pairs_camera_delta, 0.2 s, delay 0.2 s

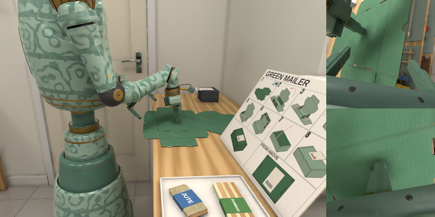R 66 51 961, 18 94 30, 6 29 -95, 0. L -82 -2 1035, 67 65 -35, -64 75 17, 110. Base. Camera 346, 0 -96 -29

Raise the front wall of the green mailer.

R: position x=+0 y=+7 z=+1 rotation rx=+0.2 ry=+0.0 rz=-0.1 | L: position x=+32 y=+33 z=-19 rotation rx=-0.1 ry=+0.9 rz=+0.1 | base forward=+0 left=+0 turn_left=+0.0
